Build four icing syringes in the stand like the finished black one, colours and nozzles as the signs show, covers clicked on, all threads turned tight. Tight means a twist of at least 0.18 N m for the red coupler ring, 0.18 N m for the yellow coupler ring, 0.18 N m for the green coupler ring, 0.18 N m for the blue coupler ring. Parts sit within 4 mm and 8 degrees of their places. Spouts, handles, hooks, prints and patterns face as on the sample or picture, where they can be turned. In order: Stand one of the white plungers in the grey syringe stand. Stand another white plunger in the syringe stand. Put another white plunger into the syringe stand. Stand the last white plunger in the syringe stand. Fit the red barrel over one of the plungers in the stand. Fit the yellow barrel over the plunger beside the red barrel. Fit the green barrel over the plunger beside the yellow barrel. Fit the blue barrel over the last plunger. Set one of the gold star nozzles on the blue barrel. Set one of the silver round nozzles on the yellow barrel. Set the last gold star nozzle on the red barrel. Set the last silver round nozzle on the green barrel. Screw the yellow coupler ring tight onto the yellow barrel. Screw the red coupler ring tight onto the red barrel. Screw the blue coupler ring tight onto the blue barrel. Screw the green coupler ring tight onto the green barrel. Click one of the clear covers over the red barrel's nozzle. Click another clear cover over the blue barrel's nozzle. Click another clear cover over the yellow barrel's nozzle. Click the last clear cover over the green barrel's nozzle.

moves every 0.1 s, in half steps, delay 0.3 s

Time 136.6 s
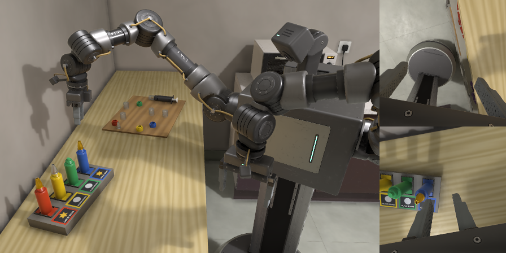C530 R402631495489599499498501600033e463554525 L537634398500600500413500550110e597545380

R520542600500536496500
R521542599500536496500
R520544600500536496500
R519544599500536496500
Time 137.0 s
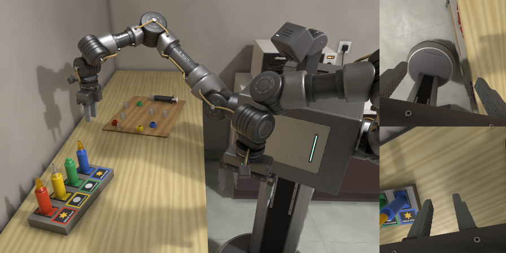C530 R405640516492600501524501597033e467558538 L537634398500600500413500550110e597545380

R519544599498536495500
R519544598497536496500
R521544599499536497500
R520542600499536497500
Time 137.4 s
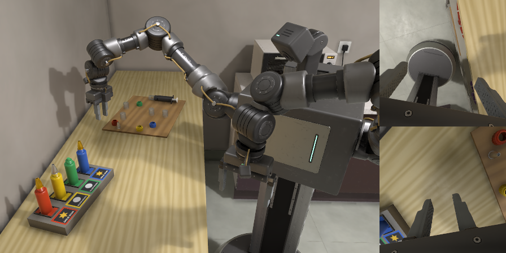C530 R409650537496600502549500587033e471563549 L537634398500600500413500550110e597545380

R518542597499534497500
R517542590497532496500
R513544567499524497500
R509544543500516500500
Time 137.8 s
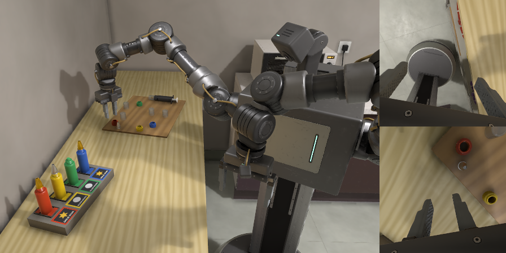C530 R413659557498600501570500572033e474570557 L537634398500600500413500550110e597545380

R505534521500508500500
R503522508
hold
hold
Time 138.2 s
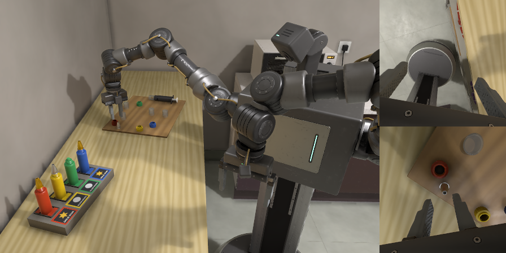C530 R416668570500600500580500560033e475576561 L537634398500600500413500550110e597545380

hold
hold
R502512501
R503524499
R501530498
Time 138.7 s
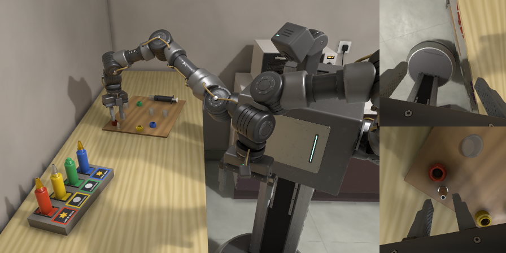C530 R416670570500600500580500560033e475578562 L537634398500600500413500550110e597545380

R500530500
R500530500
R500530500
R502522501
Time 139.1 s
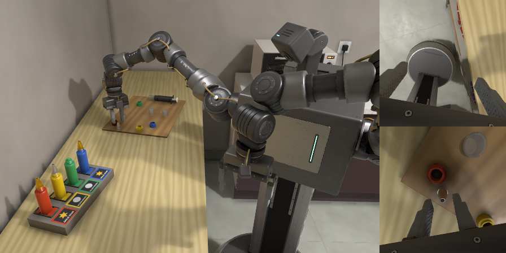C530 R416674570500600500580500560033e474580562 L537634398500600500413500550110e597545380

R502514501
R500506500
hold
hold
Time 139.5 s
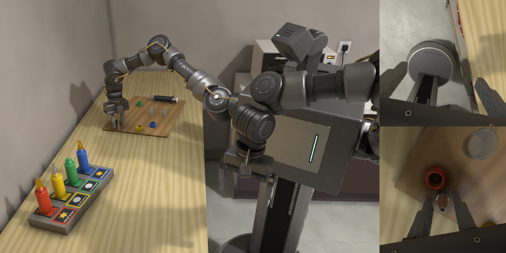C530 R416680571500600500580500560033e473584563 L537634398500600500413500550110e597545380

R500500500500502500467
hold
R503500499500500500500
hold
hold
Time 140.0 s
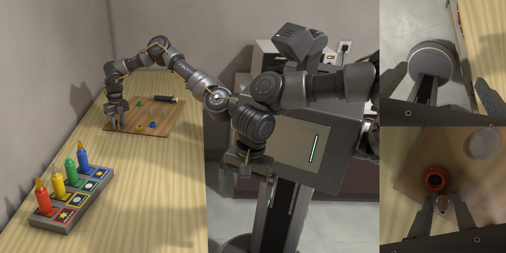C530 R416681571500600500581500559033e473584563 L537634398500600500413500550110e597545380

R500498500
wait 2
R500500500
hold
R499490493
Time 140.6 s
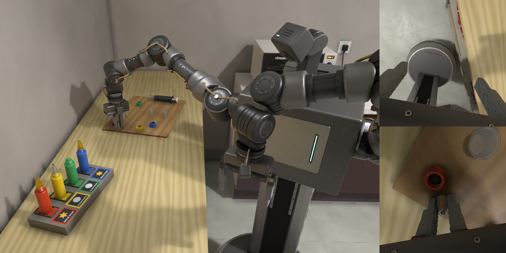C530 R416681570500600500581500559017e473584563 L537634398500600500413500550110e597545380

R498474481500498500500
R494458459500494500500
R492452433500490500500
R488450413500488500500
R486448405500488500500
R485448402500488500500
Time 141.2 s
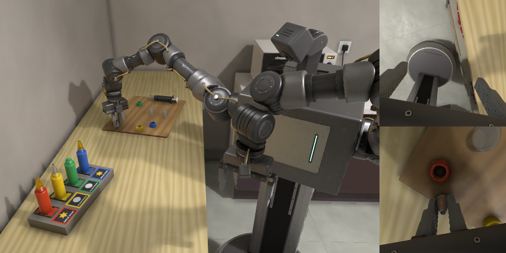C530 R415676567500600500580500561017e473581562 L537634398500600500413500550110e597545380

R486450405498486499500
R485448402498486499500e476470459
R485450402498488499500e475466451
R485450402500488500500e476460445
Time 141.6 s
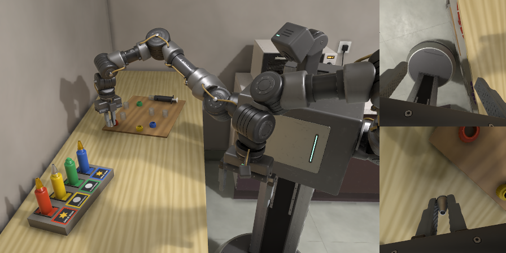C530 R413666548500600501574500567017e471575557 L537634398500600500413500550110e597545380

R486448401500486500500e479458440
R485448402498486499500e480462438
R487450403498486499500
R487450403498488499500
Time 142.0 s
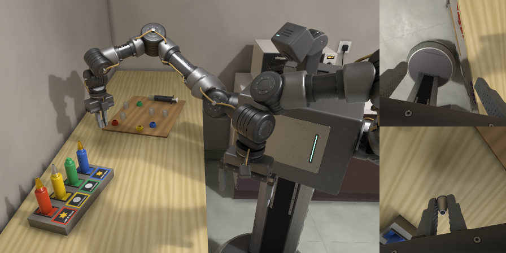C530 R409655527500600500567500574017e466568547 L537634398500600500413500550110e597545380

R485448402499488502500
R485450402499486502500
R486452401498486499500
R485464398498486499500
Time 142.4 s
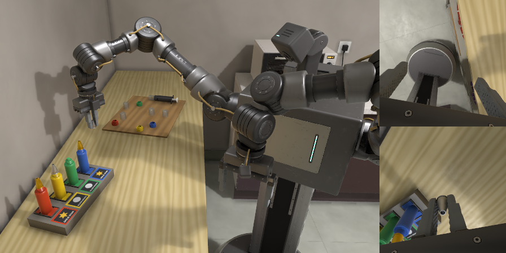C530 R406644507501600500560499580017e462561533 L537634398500600500413500550110e597545380

R482482394500486500500
R483506397500486500500
R485524402497486501500
R487536417497488501500
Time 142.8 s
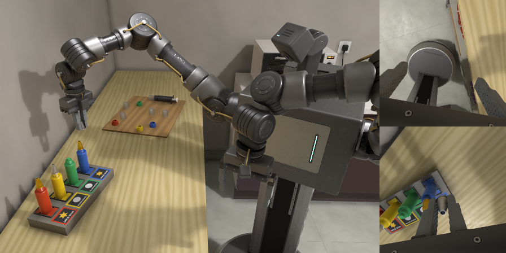C530 R403635486500600500551500586017e458555516 L537634398500600500413500550110e597545380

R489540438499492502500
R494534459499496502500
R497522476
R498512490498498499500
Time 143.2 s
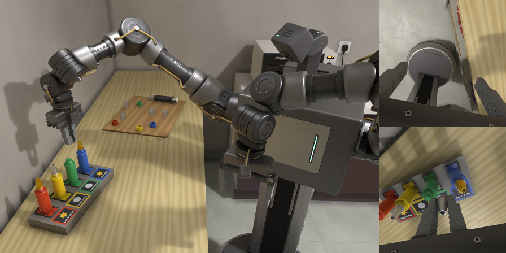C530 R400639466501600500543500591017e454557500 L537634398500600500413500550110e597545380

R499504497
hold
hold
hold
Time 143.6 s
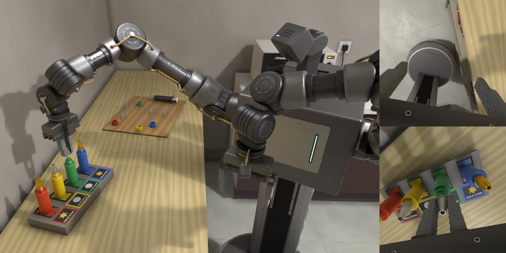C530 R399644459500600500540500591017e451560495 L537634398500600500413500550110e597545380

hold
R502498501
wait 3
R498508499
R498514499
R498518499
R500516500
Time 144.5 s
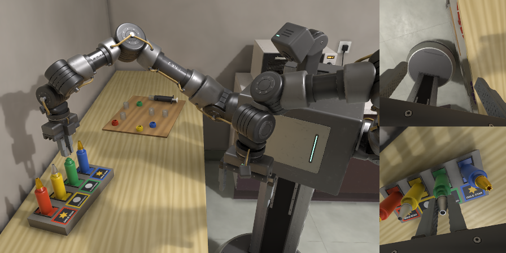C530 R399644459501600500540500592017e451560496 L537634398500600500413500550110e597545380

R502514501
R503510499
R501506498
hold
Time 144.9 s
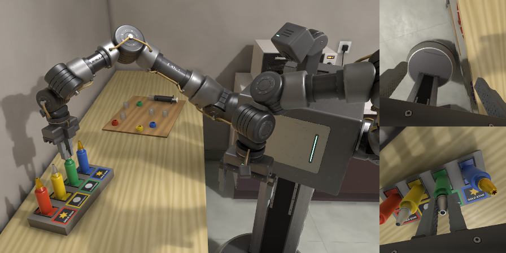C530 R399647459501600500540500592017e450561496 L537634398500600500413500550110e597545380

hold
hold
R502500501500500500516
hold
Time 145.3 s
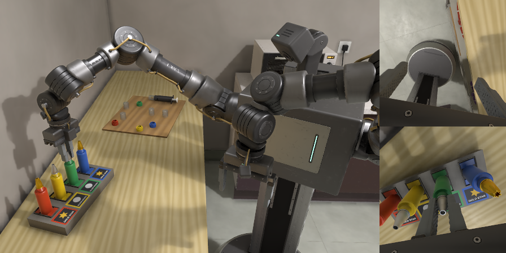C530 R399649459501600500540500592017e450562496 L537634398500600500413500550110e597545380

R500500500
hold
hold
hold
R500476500
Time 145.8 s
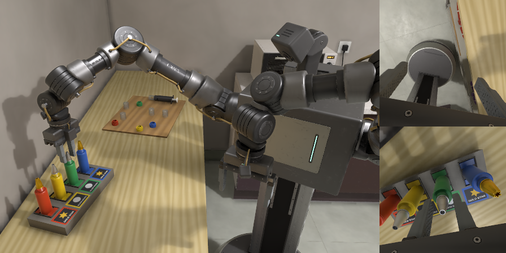C530 R399649459501600500540500592033e450562496 L537634398500600500413500550110e597545380

R500452500
R502424501
R505410507
R515416532
R527434561
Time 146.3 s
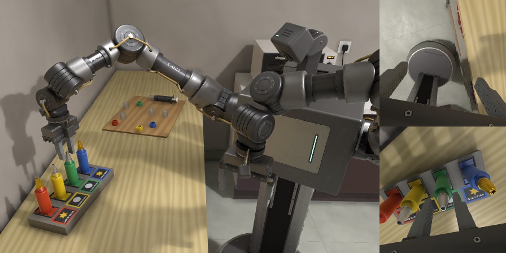C530 R399645459501600500540500592033e451560495 L537634398500600500413500550110e597545380

R537458586e530476581
R539476599
R540492602
R541502600502500501500
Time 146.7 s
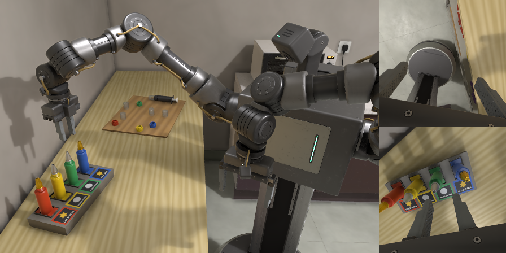C530 R402628465500600500540500592033e458551498 L537634398500600500413500550110e597545380

R544516599e541496591
R542530598e540500584
R541540595
R538546592501500498512
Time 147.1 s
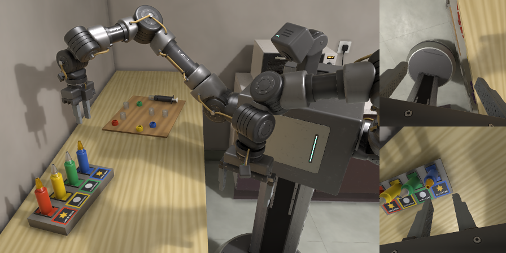C530 R410625486500600499540501592033e465549519 L537634398500600500413500550110e597545380

R538548592
R538548592
R538546592502500501500
R540546593
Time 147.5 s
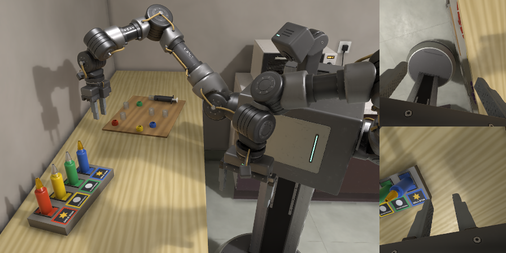C530 R418633506500600499540501592033e472552537 L537634398500600500413500550110e597545380

R538544592
R537544591
R538546592
R539548590
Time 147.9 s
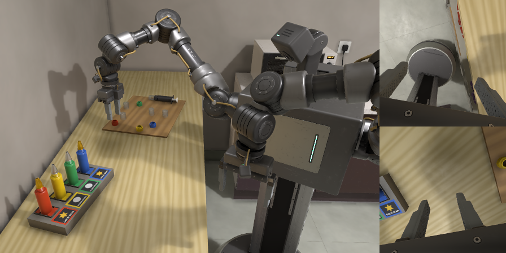C530 R426643525500600500540500592045e481557552 L537634398500600500413500550110e597545380

R538546592
R537544591
R537548586
R531552575
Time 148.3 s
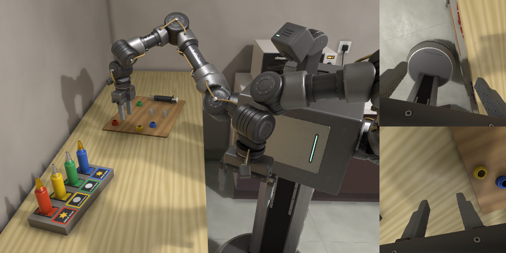C530 R434653544500600500540500592045e490562562 L537634398500600500413500550110e597545380

R521556551
R510554523
R502540505
R500524500
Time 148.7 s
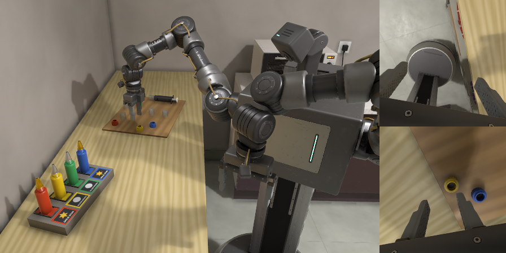C530 R441663562500600500540500592045e497567569 L537634398500600500413500550110e597545380

R500510500
hold
hold
hold
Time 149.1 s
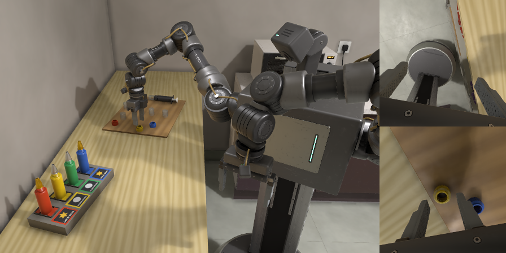C530 R442672565500600500540500592045e497572572 L537634398500600500413500550110e597545380

R502512496
R502524496
R502532496
R500534500
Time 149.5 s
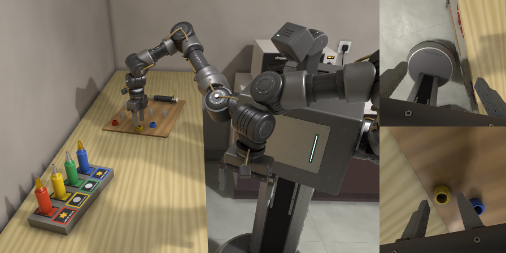C530 R442673565500600500540500592045e496572572 L537634398500600500413500550110e597545380

R501526498
R500516500
hold
R502502501
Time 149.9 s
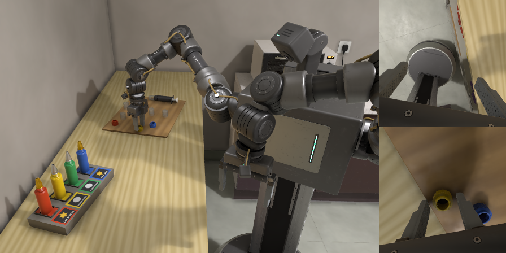C530 R443679565500600500540500592045e495576573 L537634398500600500413500550110e597545380

hold
R500500500500500500460
R500500500500500500460
R501498498500500500460
hold
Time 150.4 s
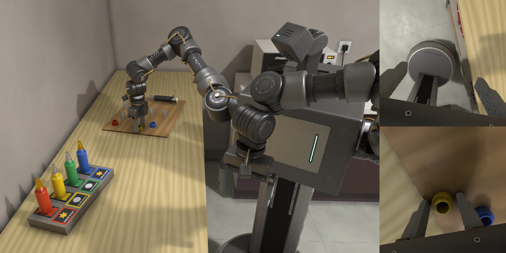C530 R443681565500600500540500592045e494577573 L537634398500600500413500550110e597545380

R500498500500500500468
hold
hold
hold
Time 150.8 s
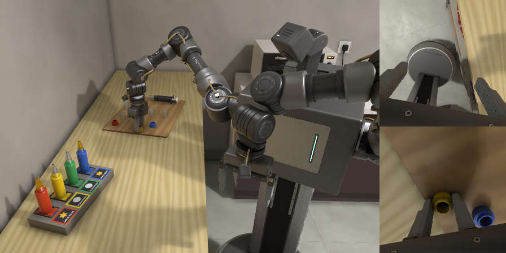C530 R443681565500600500540500592031e494577573 L537634398500600500413500550110e597545380

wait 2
R497482487500494500500
R490464472500484500500
R480452447500470500500
R470450424500458500500e473474473
R466450408500452500500
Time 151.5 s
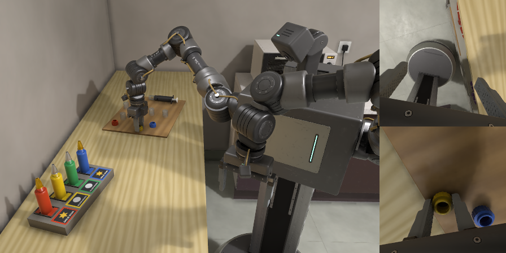C530 R442679564500600500539500592031e494576573 L537634398500600500413500550110e597545380

R463448407500450500500
R462448404498448499500
R462446404498446499500
R464448403500446500500
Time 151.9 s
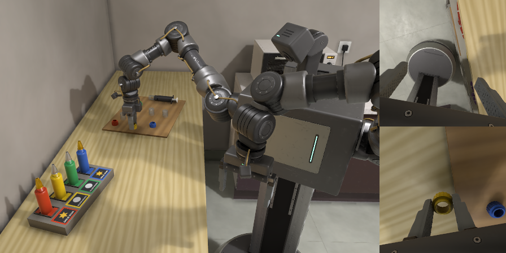C530 R437669550500600501513499599031e489570567 L537634398500600500413500550110e597545380

R463448405500448500500
R463448405498448499500
R462446404497448501500
R462446404499448502500
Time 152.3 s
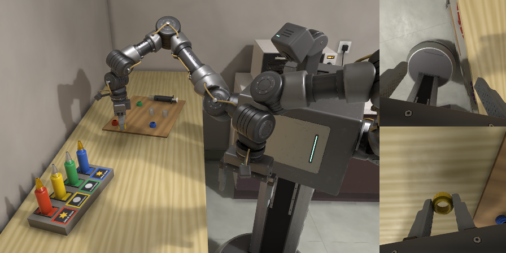C530 R429658530500600501474499597031e480564557 L537634398500600500413500550110e597545380

R463448405500448500500
R463448405500448500500
R462448404498448499500
R461452401497446501500
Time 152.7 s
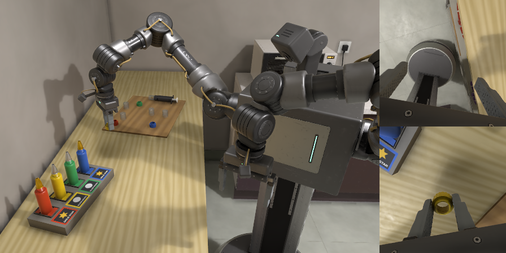C530 R421647510500600500440499580031e471558543 L537634398500600500413500550110e597545380

R462462399499444502500
R460478398499444502500
R459490396498444499500
R457498395498442499500
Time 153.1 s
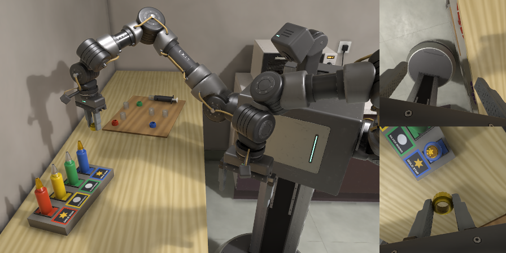C530 R413636490500600500415500552031e465551524 L537634398500600500413500550110e597545380

R456502394499442502500
R458508398499444502500
R462512404499446502500
R468514418499454502500
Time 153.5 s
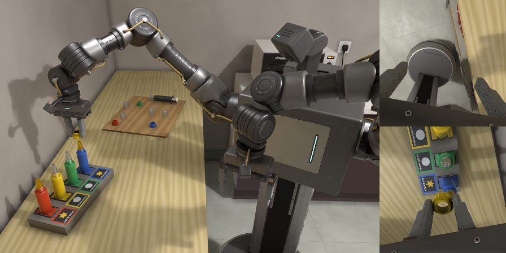C530 R405634468501600500401501513031e460549501 L537634398500600500413500550110e597545380

R474512437497464501500
R482508461497478501500
R489504478499488502500
hold
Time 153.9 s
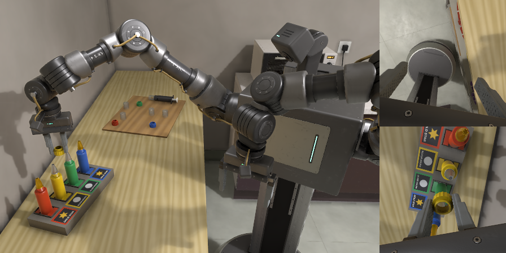C530 R397636448500600501403500475031e457554479 L537634398500600500413500550110e597545380

hold
R500500500500500500500
hold
hold
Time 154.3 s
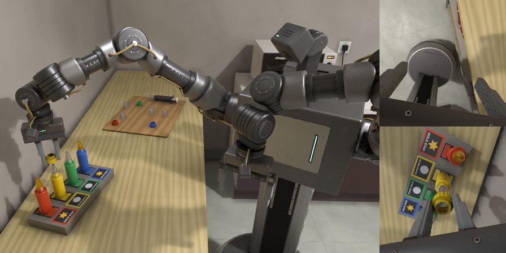C530 R394637442500600500407500464031e456556473 L537634398500600500413500550110e597545380

hold
R500510500
R500522500
R499536502
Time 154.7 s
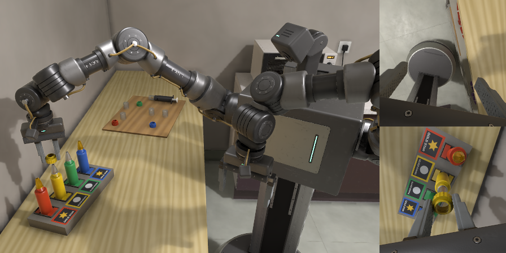C530 R394638442500600500407500464031e456556473 L537634398500600500413500550110e597545380

R500540500
R500538500
R502534501
R500524500
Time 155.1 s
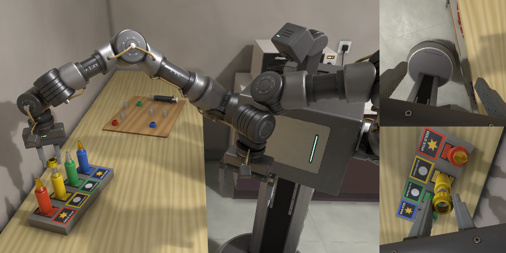C530 R394643442500600500407500464031e455558474 L537634398500600500413500550110e597545380

R500514500
R500506500
hold
hold
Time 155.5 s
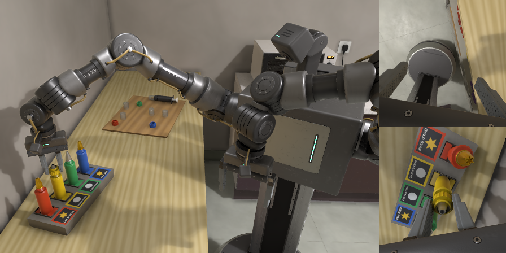C530 R394649442500600500407500464031e453561474 L537634398500600500413500550110e597545380

R500500500500542500500
R500500500500586500500
R500500500500606500500
R500500500500608500500e483522516
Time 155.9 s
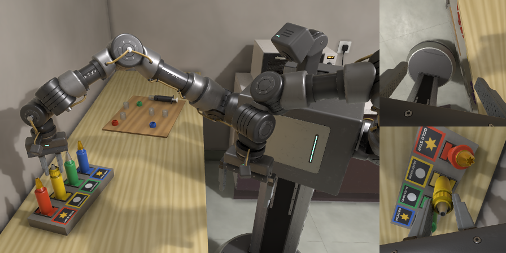C530 R394650442500600500406500467031e452562475 L537634398500600500413500550110e597545380

R500500500499606502500
R500500500499608502500
R500500500500608500500
R498500499500606500500
